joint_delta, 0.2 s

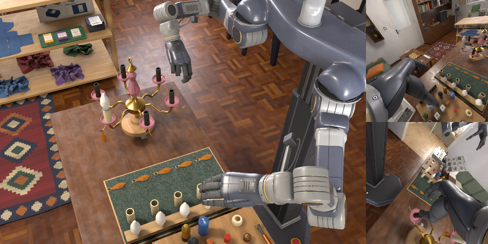R joints 94 81 -76 111 121 -92 -67, 305 -294 285, 0 -1 -100, 3 100 -1, 40, tips 15 19 124, 24 74 125, 6 74 125, -10 40 66, -21 39 60. L joints 50 71 -19 79 84 -111 -7, 486 309 432, -7 -41 -91, -85 50 -16, 96, tips 15 12 123, 21 -106 124, 4 -106 125, -13 -107 122, -28 -104 102. Torso joints 647. Base. Camera 830 738 1217, -32 -62 -72, -89 45 0

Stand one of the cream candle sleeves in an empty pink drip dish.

R458479465562476540519499t500500500i500501500m500500500r500500500l500500500 L499503501498501499501500 T498 B500500500
